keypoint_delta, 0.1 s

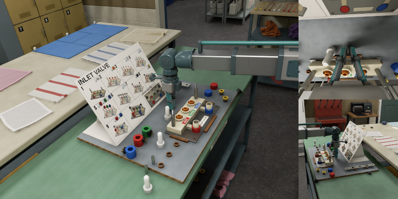R 41 658 959, 0 100 0, 53 0 85, 11. Camera 709, -5 54 84, 100 9 0

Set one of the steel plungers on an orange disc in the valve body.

R503482500501500503497500495
